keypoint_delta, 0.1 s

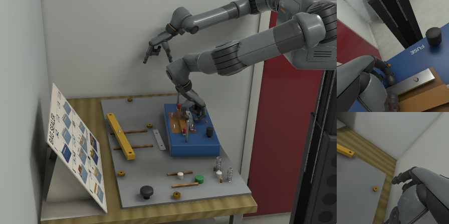R -27 631 1832, 0 100 0, -100 0 -3, 71, tips 17 -13 122, 29 105 124, 6 44 76, -13 40 67. L 115 769 1515, -20 98 -2, -95 -19 -26, 7, tips 17 -28 108, 25 -60 110, 6 -45 64, -14 -42 56. Base. Camera 840, 1 44 90, 100 -3 0

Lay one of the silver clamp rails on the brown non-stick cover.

R500500500483500499517500500t500513502i499485500m500500500r500500500 L500500500505500501496499499t501501500m500500500r500500500 B500500500
